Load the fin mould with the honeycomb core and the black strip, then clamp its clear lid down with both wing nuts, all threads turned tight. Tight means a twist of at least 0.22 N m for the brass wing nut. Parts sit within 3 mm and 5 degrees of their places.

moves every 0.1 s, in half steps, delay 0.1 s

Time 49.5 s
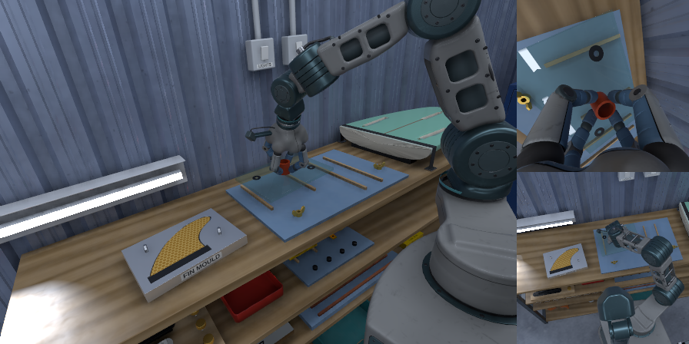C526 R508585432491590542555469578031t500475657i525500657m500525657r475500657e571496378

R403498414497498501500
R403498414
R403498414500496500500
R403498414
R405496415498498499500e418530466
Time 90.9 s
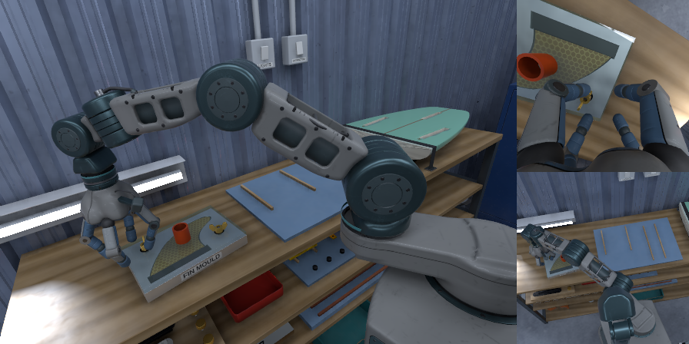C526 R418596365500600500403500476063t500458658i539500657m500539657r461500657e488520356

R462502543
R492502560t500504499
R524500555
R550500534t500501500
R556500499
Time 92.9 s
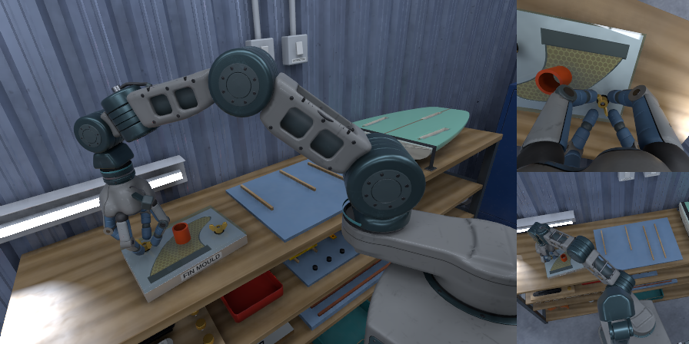C526 R425596372500600500401500511032t500475658i523500657m500526658r476500657e494514361

R500500500500618500500t500504497i494500497m500493497r506500497
R500500500500620500500t500508496i489500495m500488495r512500495
R500500500500620500500
R500498500500618500500r507500498
R500500500500618500500i497500499m500496499
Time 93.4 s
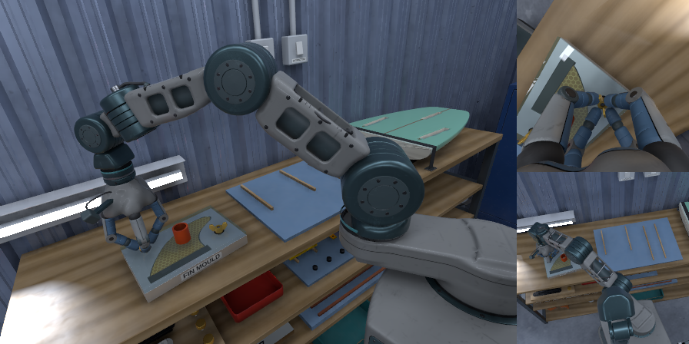C526 R425597372500600500455500589017t500481655i514500654m500517654r485500653e493513358

R500500500500620500500i499500500r501500500
R500500500500618500500
R500500500500604500500t500503499m500496498
R500500500501586498500
R500500500501570498500i498500500m500495498r501500500
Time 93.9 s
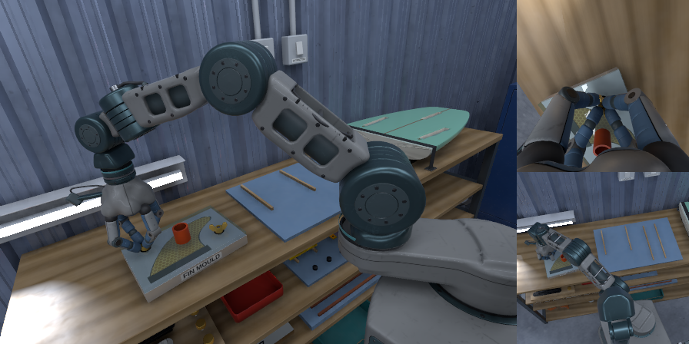C526 R425597372500600499556501583017t500482655i512500653m500518655r487500653e493512356

R500500500500556500500
R500500500500540500500
R500502500500528500500
R500502500500518500500
Ri500500499
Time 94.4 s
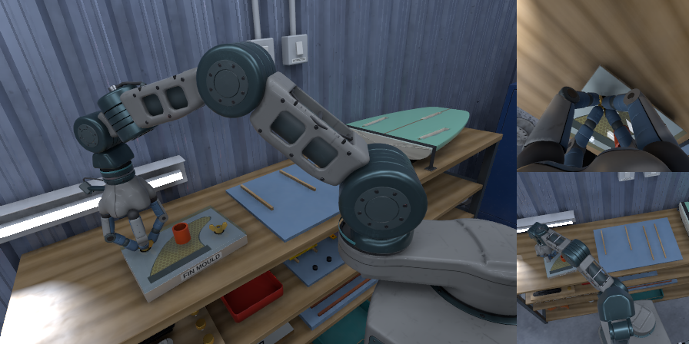C526 R425596372500600499586500550018t500481656i512500654m500519656r488500653e492513354

Rm500495498r499500501
Rt500503499i501500500
Rt500504499i499500500m500494498
Rr501500499
R500500500500504500500r501500500
R500496500500486500500t500499499i505500501m500499499r495500501
R502488501502462501500t500486501i519500504m500512501r481500504
R508464507503462504500t500478501i530500504m500524502r470500504
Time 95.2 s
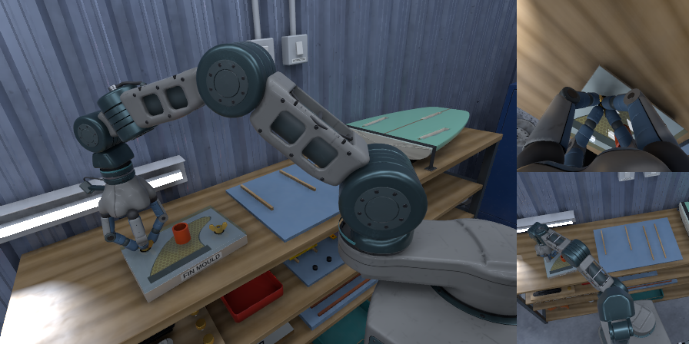C526 R425596372500600499584500554018t500481656i512500653m500519656r487500654e492513354

R518440512503474506500t500477502i528500503m500524502r473500503
R541436530508492511500
R566442546511508517500t500493500r492500500
R581446556512516523500
R583448557511516525500
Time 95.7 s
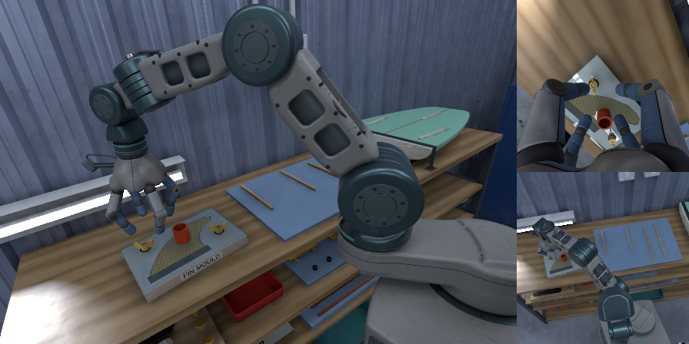C526 R435582380489599507574504567069t500456658i544500658m500544658r456500658e512497353

R581448556510516524500
R581448556510516524500
R580450554510516524500
R577452552508514523500
R559462542505512519500
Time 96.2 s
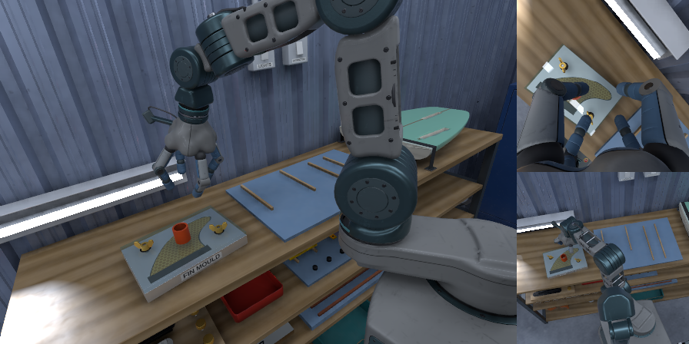C526 R457567396467593519581517557070t500455658i544500658m500544658r456500658e542489349

R539476529504508514500
R520490513
R506496506
hold
hold
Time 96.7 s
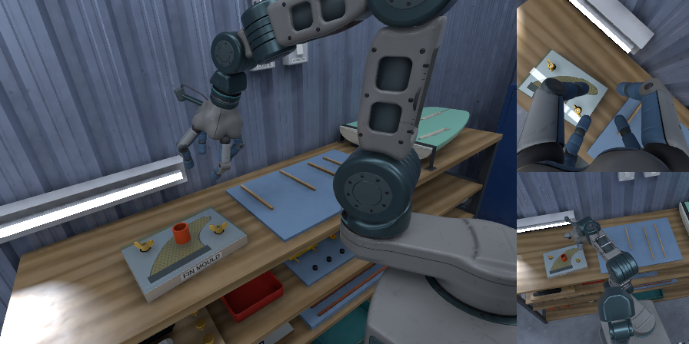C526 R464563401461589523582522553070t500455658i544500658m500544658r456500658e548490347

hold
hold
hold
hold
hold
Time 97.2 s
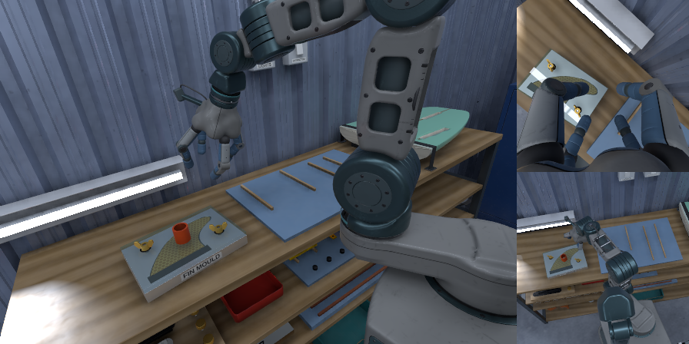C526 R464563401461589523582522553070t500455658i544500658m500544658r456500658e548490347

hold
hold
hold
hold
hold
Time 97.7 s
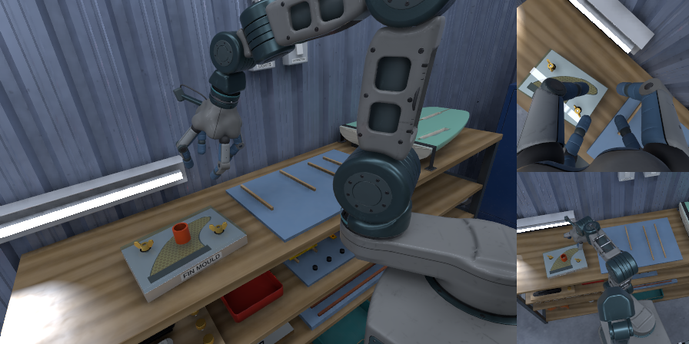C526 R464563401461589523582522553070t500455658i544500658m500544658r456500658e548490347

done
